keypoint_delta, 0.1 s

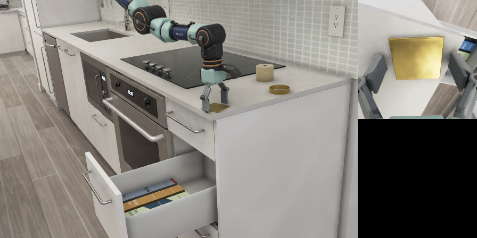R 93 424 1206, 3 100 -3, -69 0 -72, 87. Base. Camera 1347, -3 36 93, 100 7 0

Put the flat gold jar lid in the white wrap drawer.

R500501500478500478521500523
